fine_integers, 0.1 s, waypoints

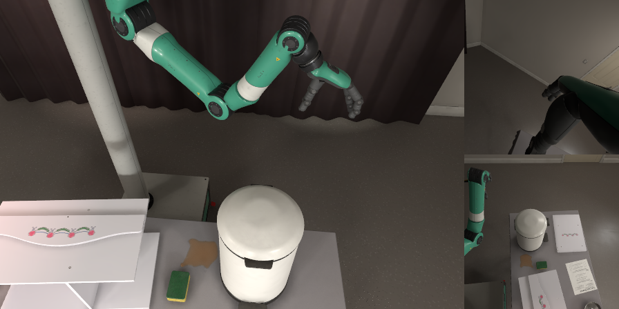R 729 -266 551, 3 -1 -100, 100 -5 3, 119, tips 21 -14 152, 30 130 154, 6 130 155. Camera 514 -1057 1164, -6 68 -73, 100 9 0
72900,-26561,55090,22602,21463,247,11900,2127,-1353,15192,2996,12957,15361,575,13025,15452

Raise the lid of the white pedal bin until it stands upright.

70794,-30074,54126,23974,18284,1204,11900,2124,-1353,15192,2996,12954,15362,572,13022,15453
